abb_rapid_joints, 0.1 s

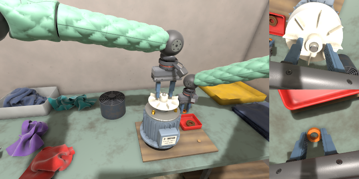R joints -40 113 16 108 100 -60 40, 657 -579 19, 0 0 -100, 23 97 0, 29. L joints 116 -3 -98 98 115 -78 84, 545 -325 267, 0 0 -100, 22 98 0, 46. Torso joints 622. Camera 147 -40 566, 81 -31 -50, -36 -93 0
T_ROB_R: MoveAbsJ [-39.9,113.5,15.7,108.1,99.9,-59.6,39.9], vmax, fine, tool0;
T_ROB_R: g_MoveTo 28.7;
T_ROB_L: MoveAbsJ [116.4,-3.1,-97.7,97.6,115.0,-77.9,83.7], vmax, fine, tool0;
T_ROB_L: g_MoveTo 45.9;
Set_torso [622.3];

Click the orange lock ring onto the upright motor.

T_ROB_R: MoveAbsJ [-36.4,112.9,15.4,108.8,100.8,-62.5,39.6], vmax, fine, tool0;
T_ROB_R: g_MoveTo 0.0;
T_ROB_L: MoveAbsJ [117.9,-2.6,-96.6,96.7,116.8,-79.3,82.6], vmax, fine, tool0;
Set_torso [623.7];
